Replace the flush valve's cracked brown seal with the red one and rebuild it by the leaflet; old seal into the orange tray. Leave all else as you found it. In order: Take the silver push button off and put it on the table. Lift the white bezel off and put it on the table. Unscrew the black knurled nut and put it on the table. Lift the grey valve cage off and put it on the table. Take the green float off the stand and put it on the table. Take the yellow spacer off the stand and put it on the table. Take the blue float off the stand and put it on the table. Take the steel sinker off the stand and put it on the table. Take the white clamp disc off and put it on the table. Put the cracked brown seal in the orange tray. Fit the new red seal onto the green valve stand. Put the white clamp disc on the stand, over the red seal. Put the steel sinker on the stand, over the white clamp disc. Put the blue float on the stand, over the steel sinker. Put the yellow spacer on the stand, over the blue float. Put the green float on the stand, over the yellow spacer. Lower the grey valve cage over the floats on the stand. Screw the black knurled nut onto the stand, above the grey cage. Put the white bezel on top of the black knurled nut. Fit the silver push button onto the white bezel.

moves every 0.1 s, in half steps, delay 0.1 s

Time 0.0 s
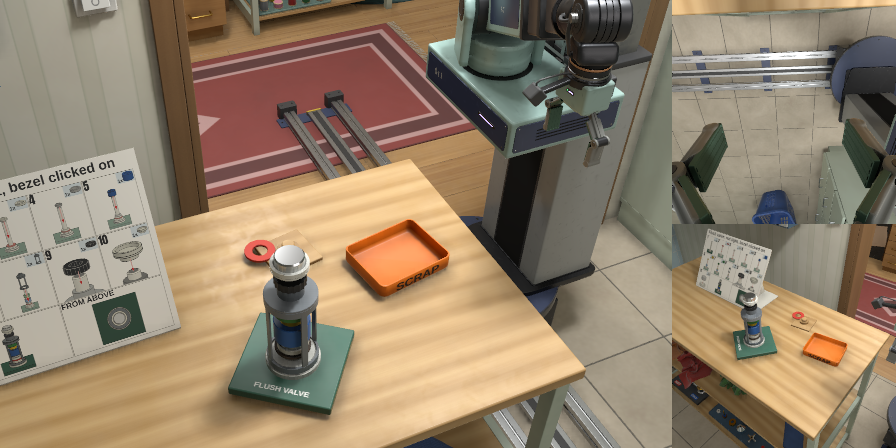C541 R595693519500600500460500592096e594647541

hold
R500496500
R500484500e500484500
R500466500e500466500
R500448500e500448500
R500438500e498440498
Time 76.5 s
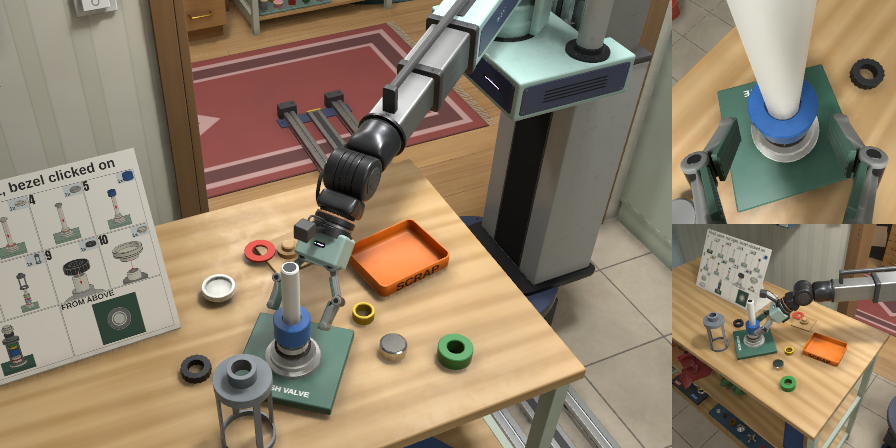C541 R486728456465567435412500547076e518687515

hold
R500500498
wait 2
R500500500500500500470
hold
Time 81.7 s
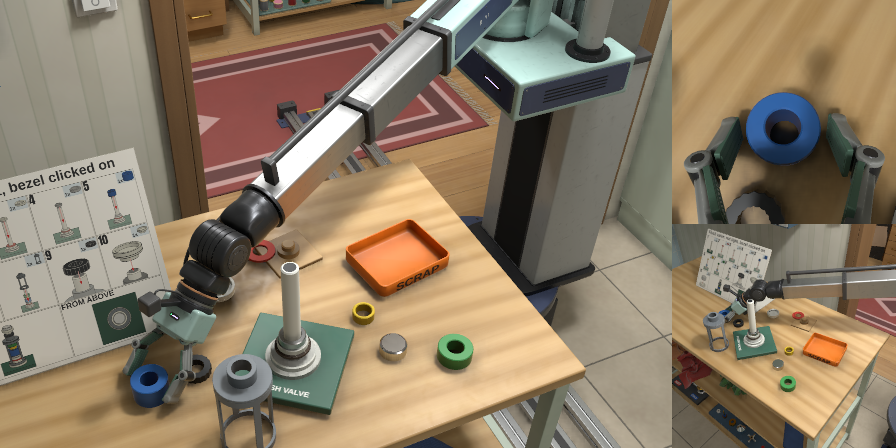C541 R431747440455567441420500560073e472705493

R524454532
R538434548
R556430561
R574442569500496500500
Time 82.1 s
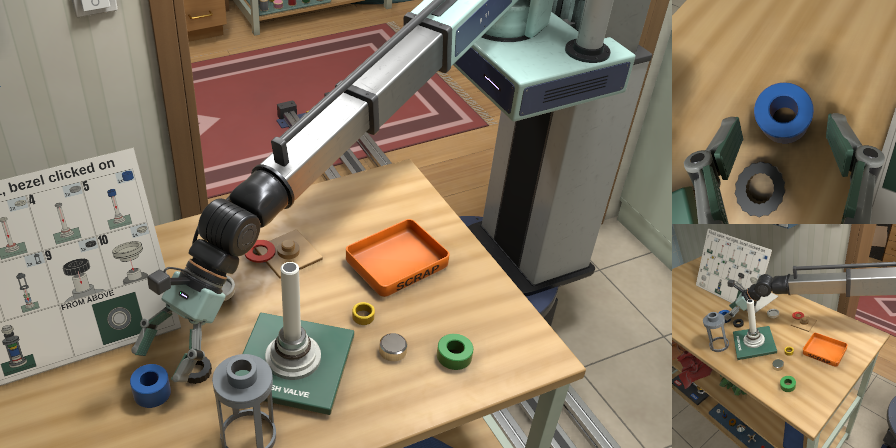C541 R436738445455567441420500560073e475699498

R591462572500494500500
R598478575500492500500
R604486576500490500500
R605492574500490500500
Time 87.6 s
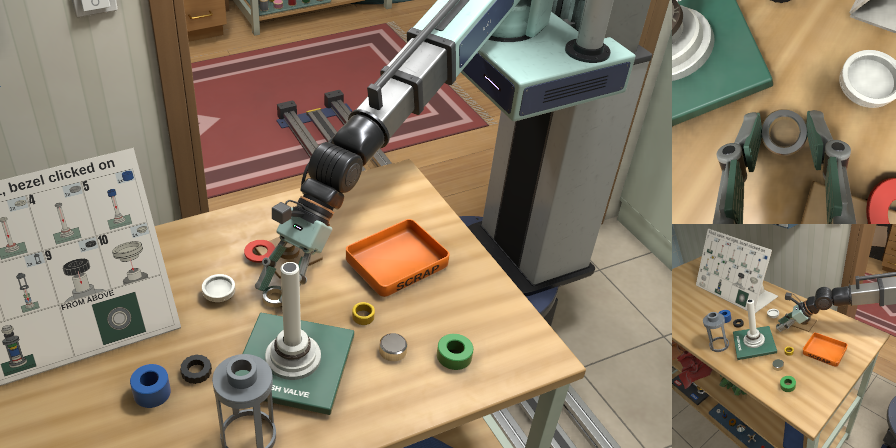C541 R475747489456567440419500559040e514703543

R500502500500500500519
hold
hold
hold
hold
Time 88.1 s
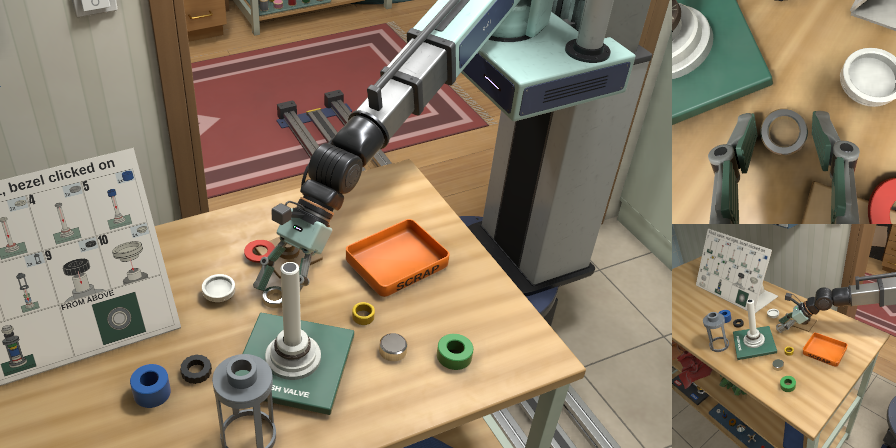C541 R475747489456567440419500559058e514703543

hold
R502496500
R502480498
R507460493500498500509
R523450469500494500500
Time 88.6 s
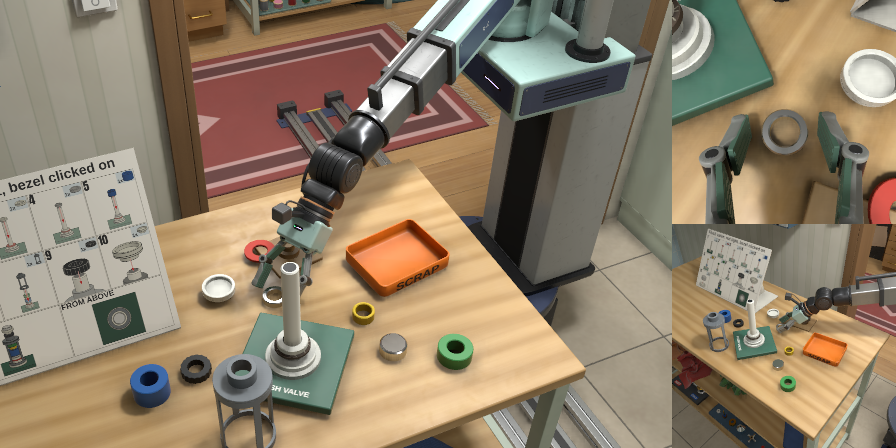C541 R475746489456567440419500559059e514703543

R544452443500490500500
R562460419500486500500
R568466408500484500500
R555472404500486500500
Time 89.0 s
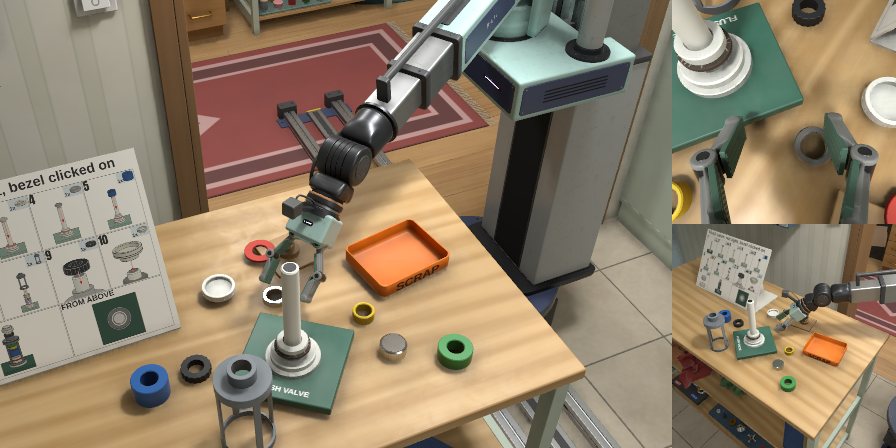C541 R482738481459567438416500555068e518696537

R535480404500488500500
R505490407
R482494416
R473498430
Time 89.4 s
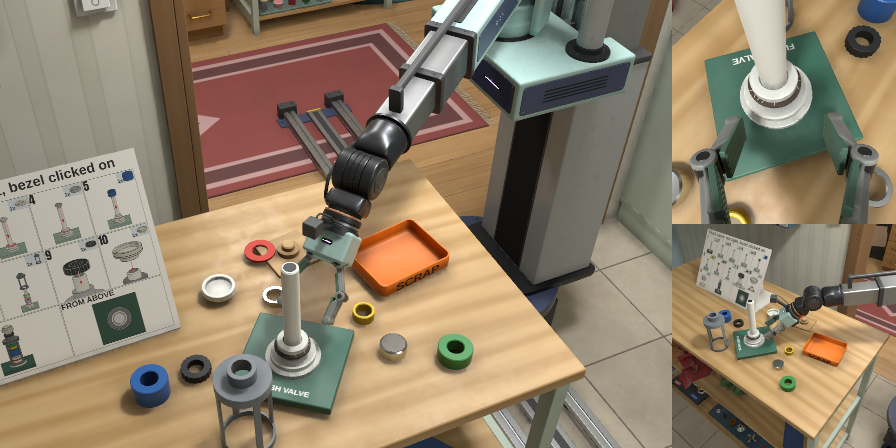C541 R489734464464567435413500549068e521693523

R474498446
R484500466
hold
hold
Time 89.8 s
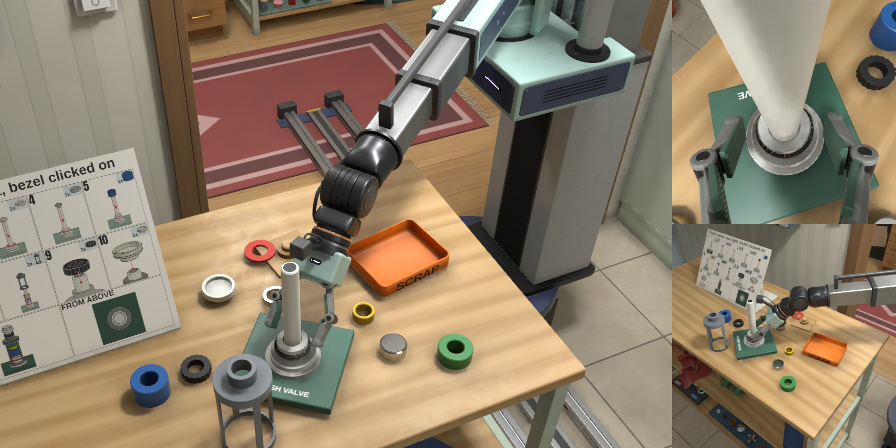C541 R484734454464567435412500548068e517692513

hold
R498500500500498500470
hold
R500500500500500500500
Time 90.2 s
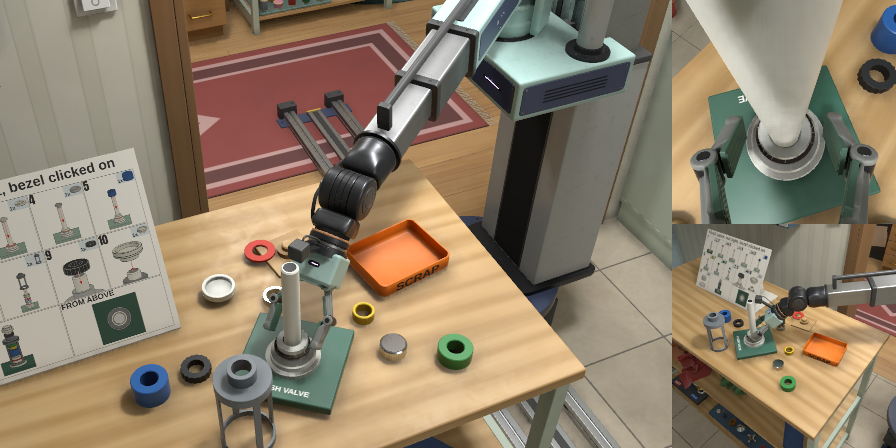C541 R484734453465567435412500548062e516693512

hold
hold
R500500500
R500498500500500500491
R500482500
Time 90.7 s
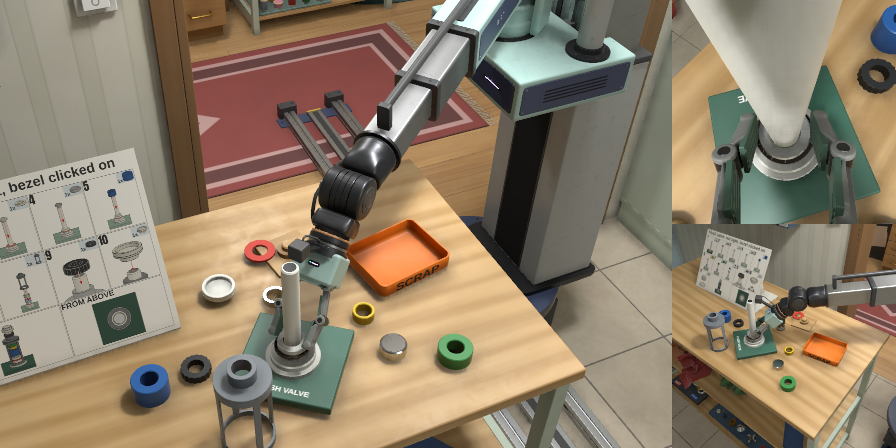C541 R484734453464567435412500548046e516693512

R500462500
R500436500
R500416500
R500402500
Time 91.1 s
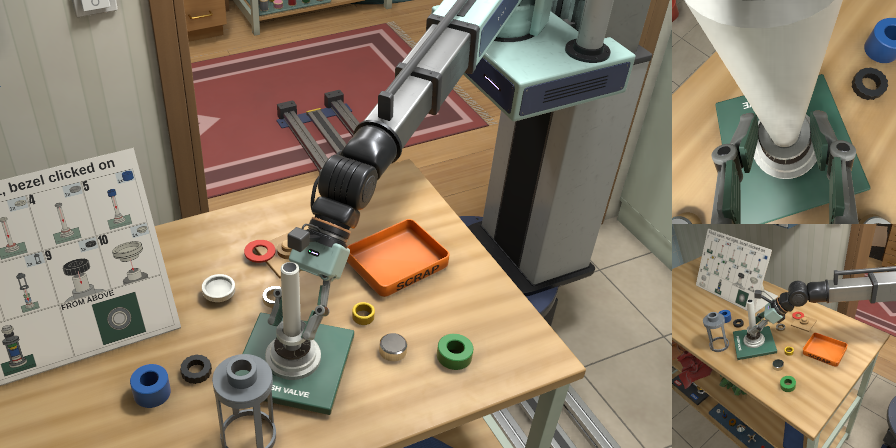C541 R484726453464567435412500548046e516688512

R500392500
R500388500
R500388500
R500388500
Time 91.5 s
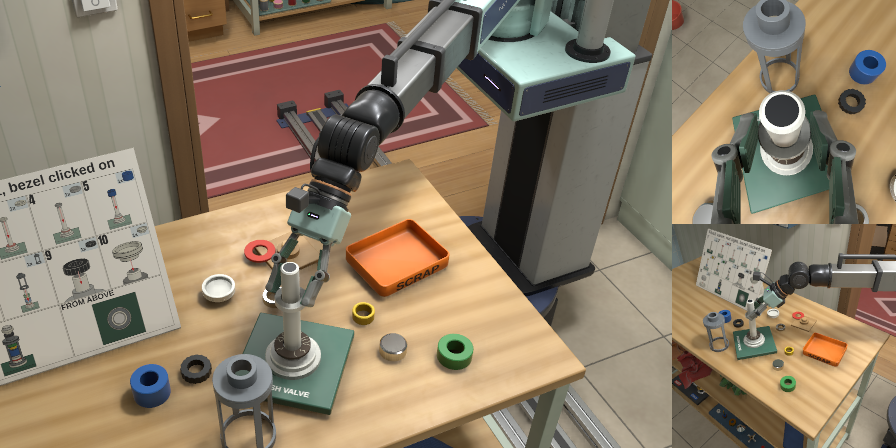C541 R484708453465567435412500548046e516672512

R504392501
R526402509498496500500
R556420518498494500500
R592456523500492500500
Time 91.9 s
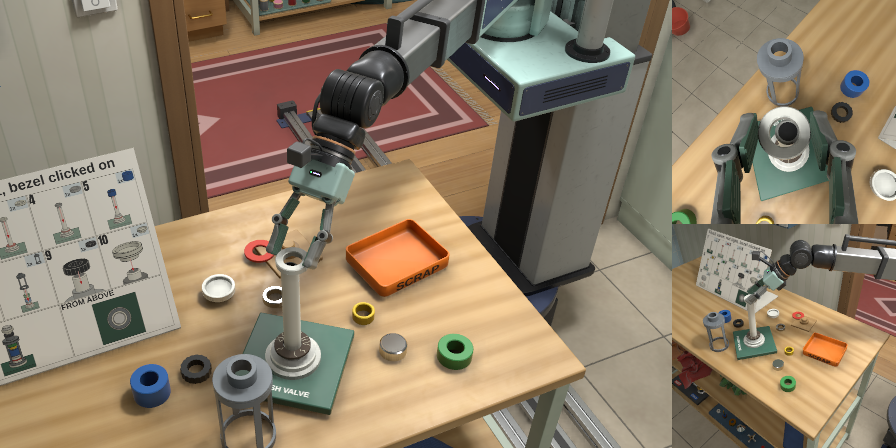C541 R487690454465567434412500547046e517656513

R610498522500492500500
R612546509500492500500
R597580496500492500500
R578606479500490500500
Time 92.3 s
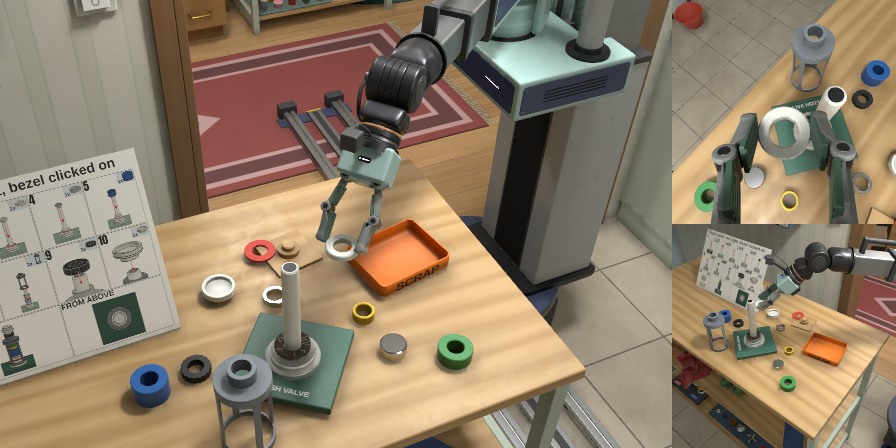C541 R505690457468567433410500543046e531654518

R559620468500490500500
R546628463500490500500
R537630458500490498500
R533630457500490498500
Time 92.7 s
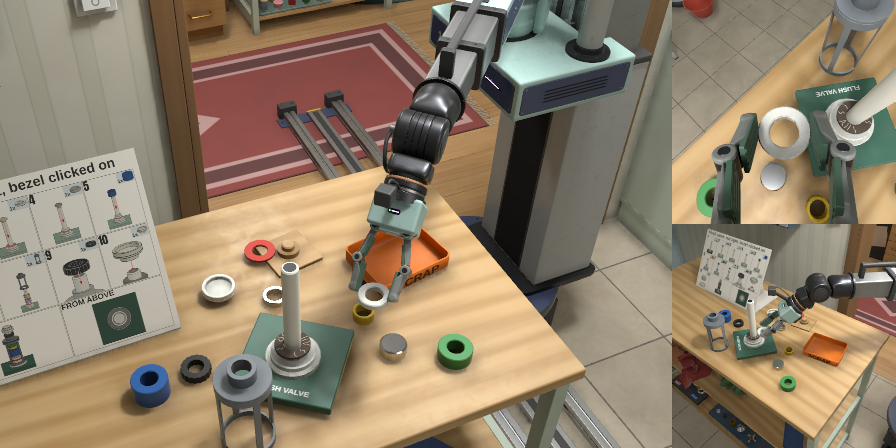C541 R515711452472567431407500538046e539671515

R531630460500492500500
R528628464502492500500
R521622472502494500500
R511602484
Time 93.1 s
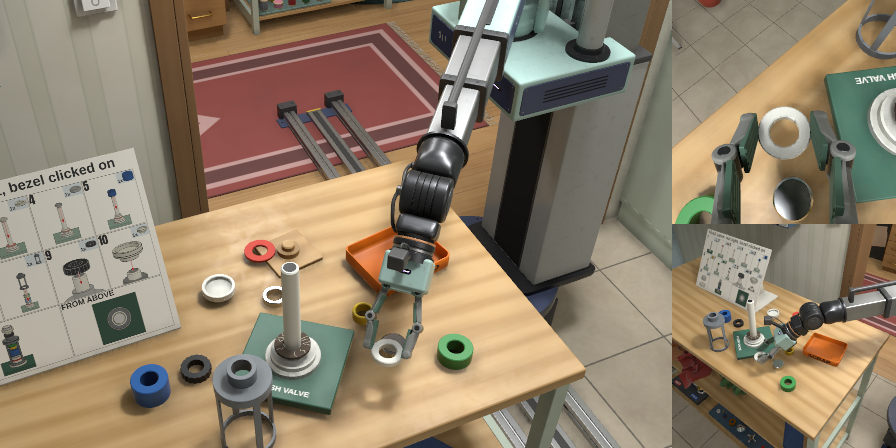C541 R520734445475567430406500533046e542690509

R505578493500498500500
R502548500
R500524502
R500510500
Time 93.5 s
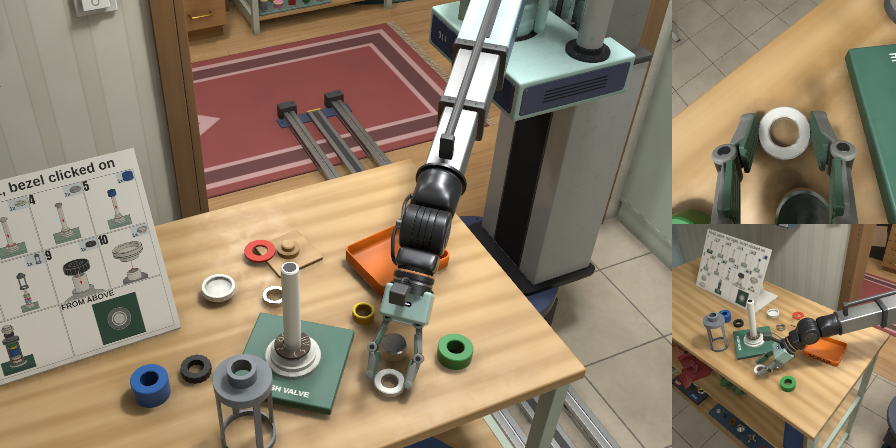C541 R521747443476567429405500532046e542703507

R500502500
hold
hold
R500502500500500500519
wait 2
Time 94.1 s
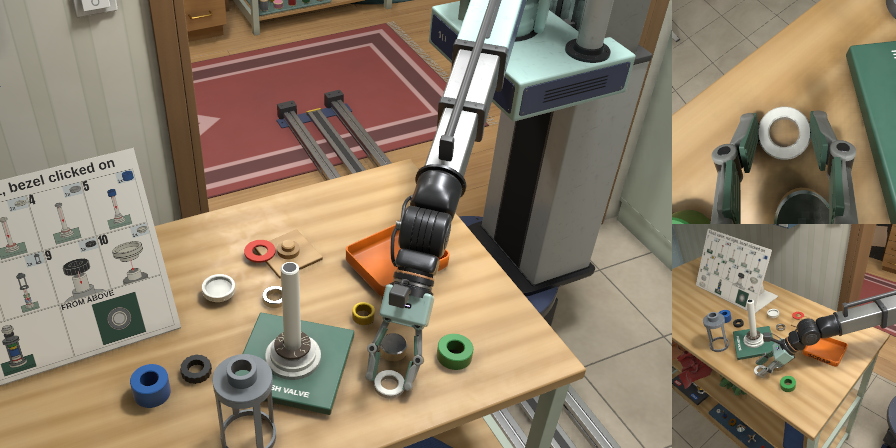C541 R521747444476567429405500532048e542704507

hold
hold
hold
R500488500
R498468502
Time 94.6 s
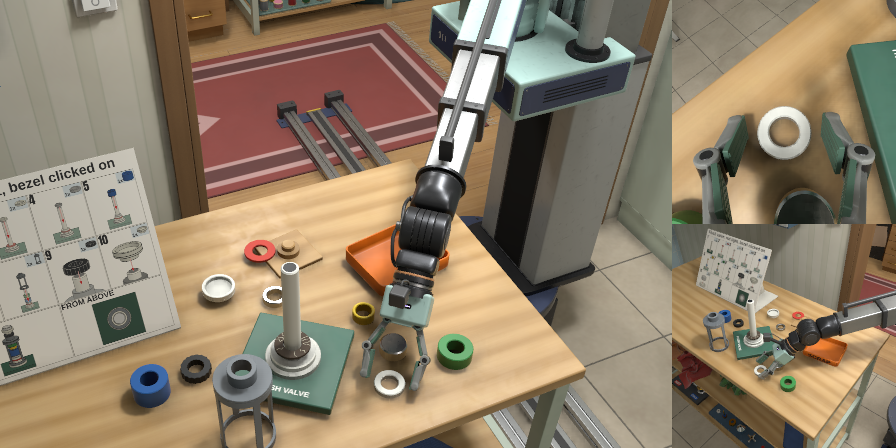C541 R521747444476567429405500532065e542704507

R487452519500502500511
R468448547500508500500
R446454571500512500500
R428460585500514500500
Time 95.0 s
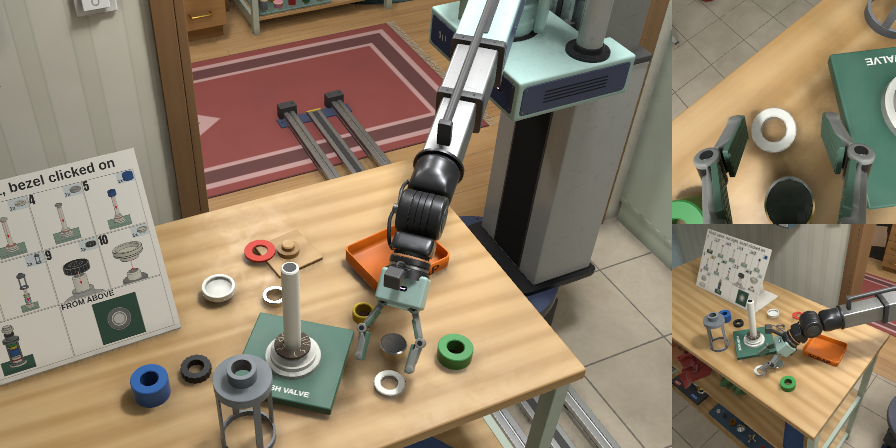C541 R518740448475567430406500534068e541698510

R414472585500516500500
R403486577500518500500
R399498556500516500500
R399504525500514500500
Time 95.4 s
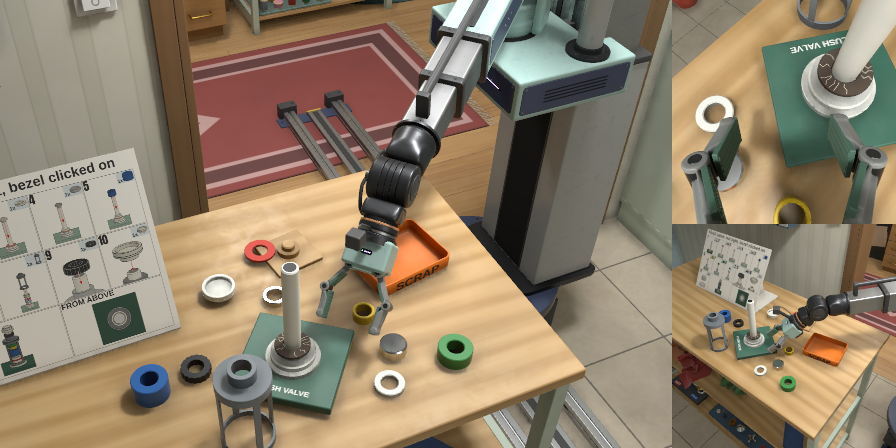C541 R503735462468567433410500543076e533694522

R411508490500510500500
R429506458
R447502443
R463500442
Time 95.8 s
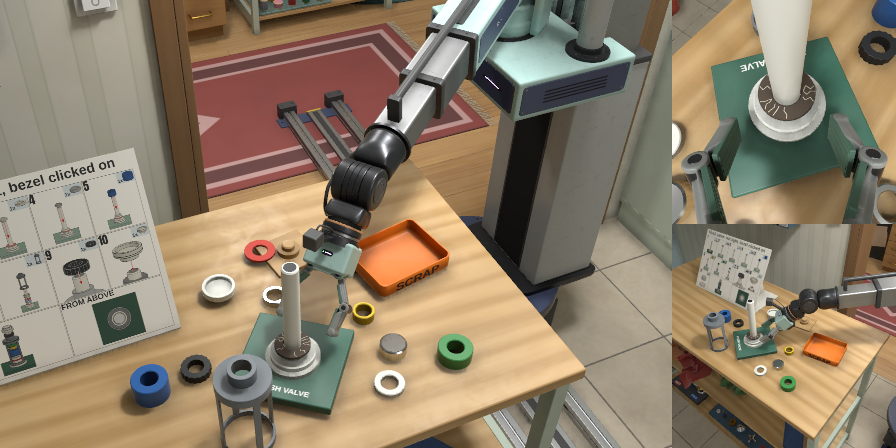C541 R488736460465567434412501547076e521694521

R476500458
R487500476
hold
hold
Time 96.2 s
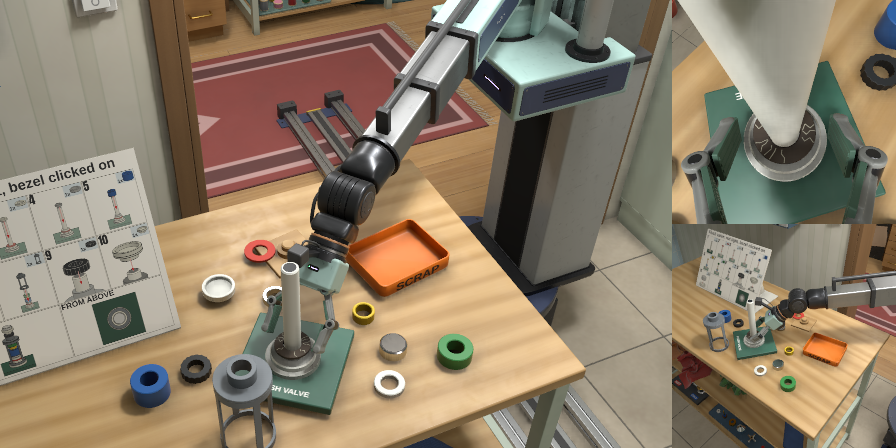C541 R484736453465567435412500548076e516695512

hold
R500500500500500500470
hold
hold
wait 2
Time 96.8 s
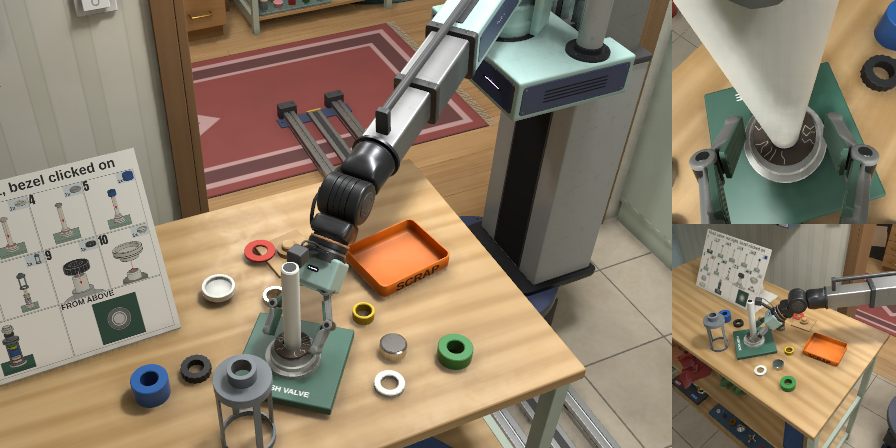C541 R484736453465567435412500548058e516695512

R500500500
R500496500
R500482500
R500462500
R500436500
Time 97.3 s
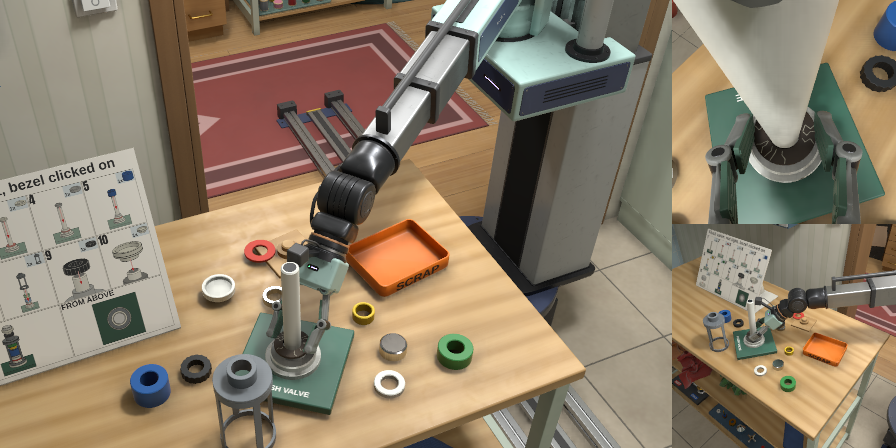C541 R484735453465567435412500548052e516694512

R500414500
R500398500
R500390500
R500386500
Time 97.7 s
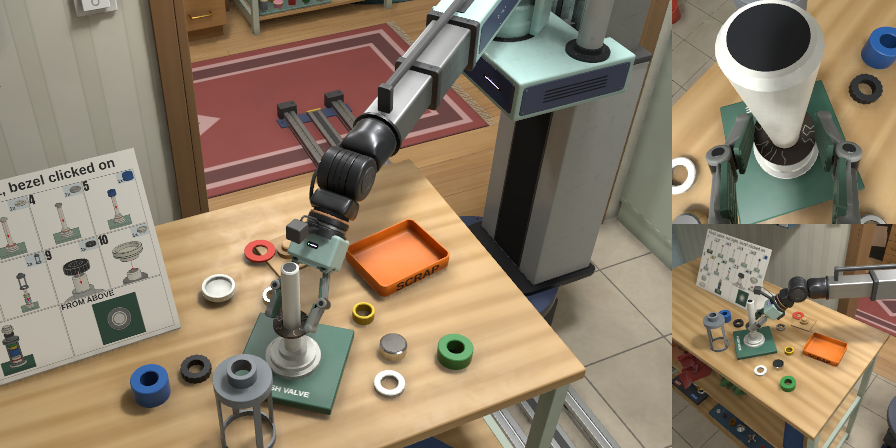C541 R484722453465567435412500548052e516682512

R500384500
R500384500
R504388501500498500500
R523400516500488500500
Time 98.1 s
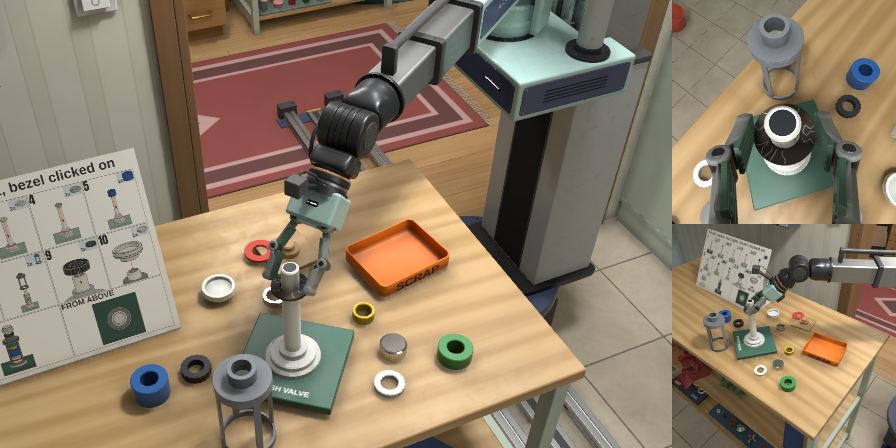C541 R484702453465567435412500548052e516665512

R549420533500476500500
R580450556498466502500
R599480571498462500500
R605508582498460500500
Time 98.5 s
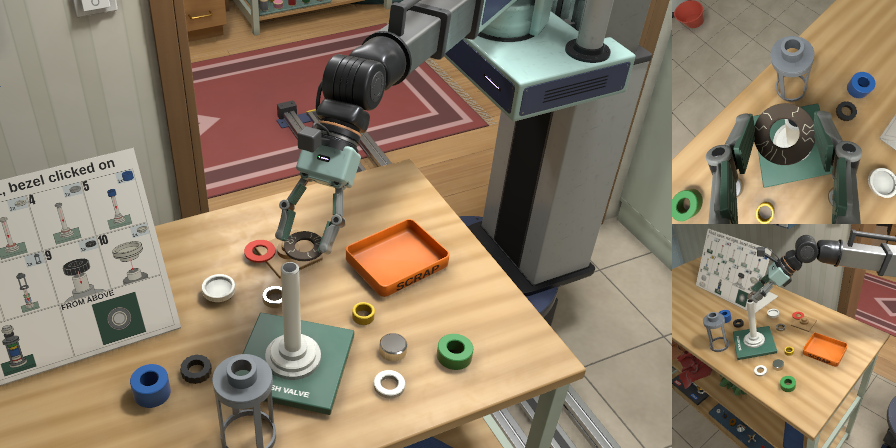C541 R491687458472567431407500537052e519653519

R603528591500458500500
R591548593500458500500
R581564595500458500500
R569578595500458498500
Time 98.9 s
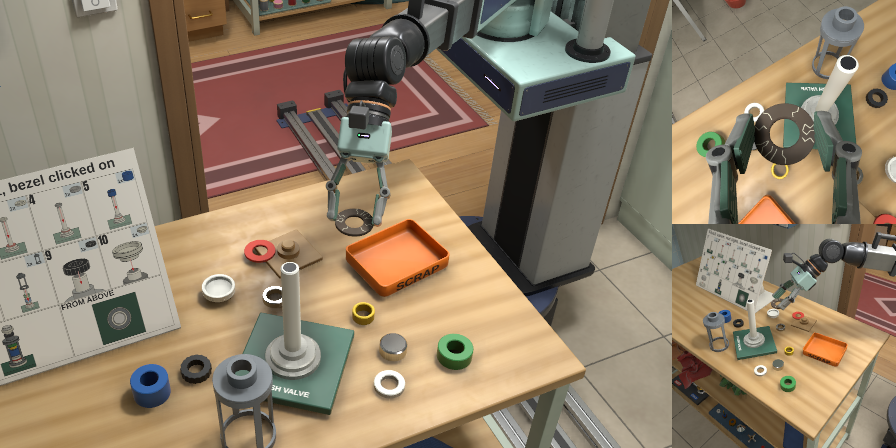C541 R509691473489567426401499514052e527656537

R558588593502458498500
R550594590502458500500
R543598590502458500500
R541602588500458500500
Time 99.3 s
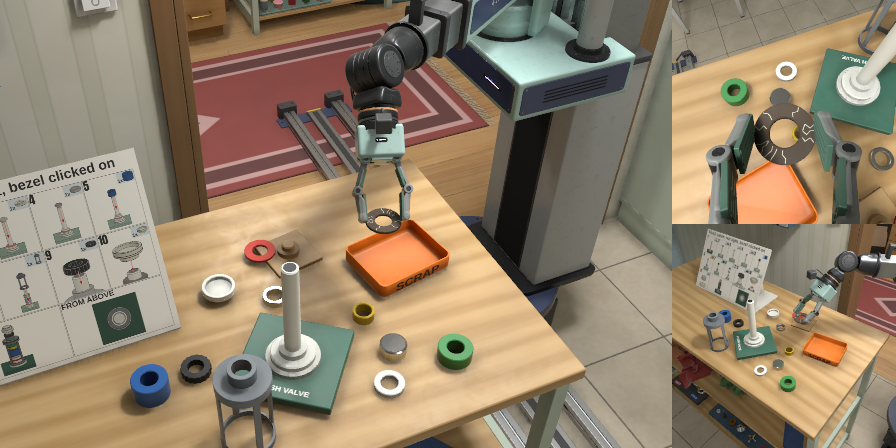C541 R519705489508567426401500489052e528668553

R539604586500458500500
R536602583500462500500
R532598573502466500500
R522586551502476500500
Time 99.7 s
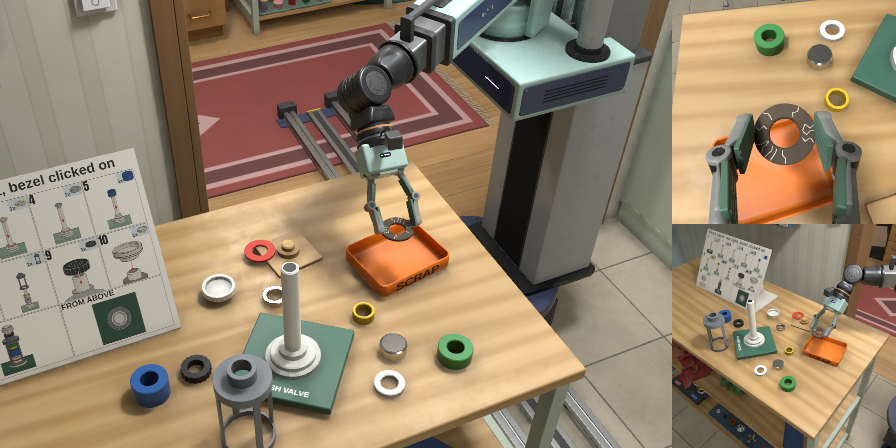C541 R526723504526566430406500465052e527683564

R511570526
R504544509
hold
R500506502
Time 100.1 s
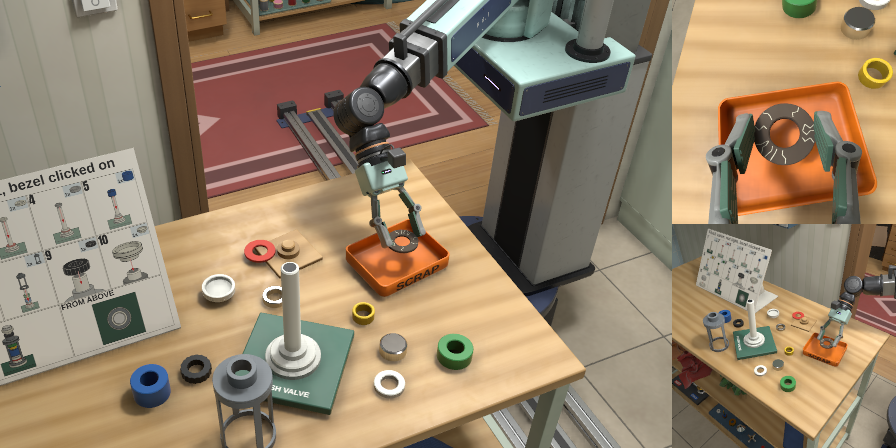C541 R529736511533566433410500456052e525693568

hold
hold
R488518502500502500500
R480536504500504500500
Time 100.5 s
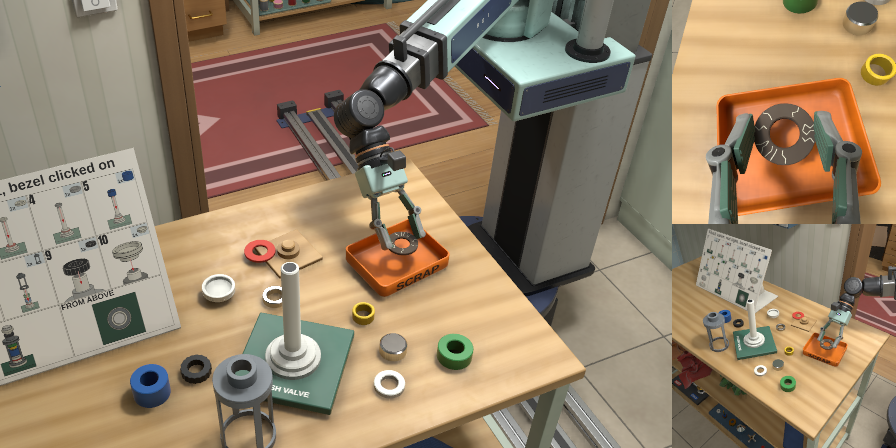C541 R529737511533567433410500456052e526694568

R480550504
R488552502
R496538501
R500522500
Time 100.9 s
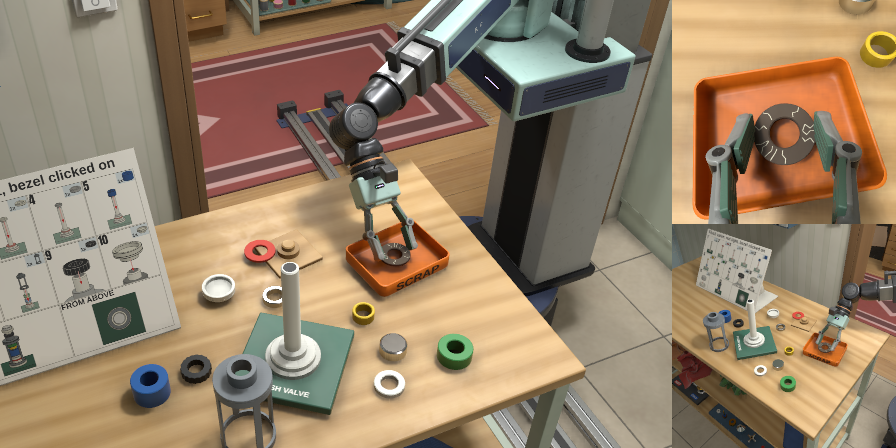C541 R526745512532566433410500457052e523700569

R500508500
hold
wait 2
R500500500500500500516
hold
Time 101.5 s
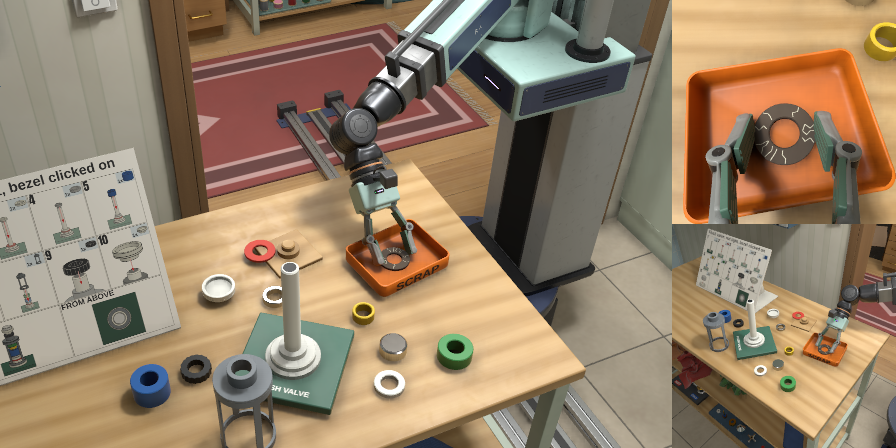C541 R526747512532567433410500457052e523702568

hold
hold
hold
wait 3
R494484511
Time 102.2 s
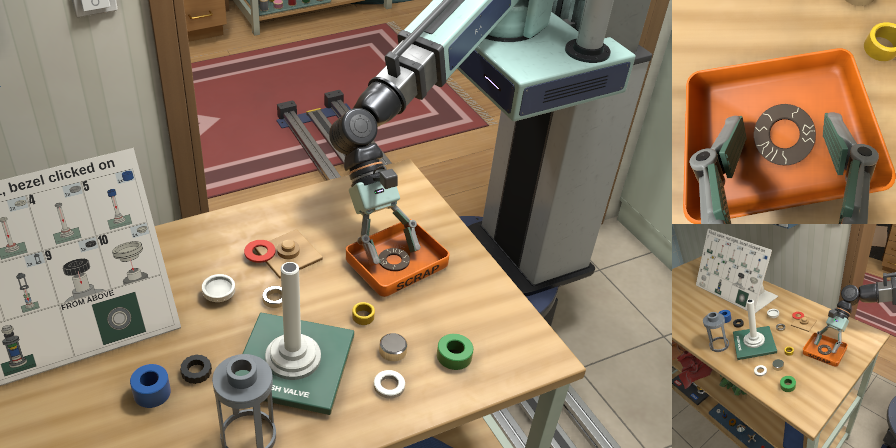C541 R526747512532567433410500457068e523702568

R488466525500500500510
R477444541
R467432549500506500500
R444442539502534502500
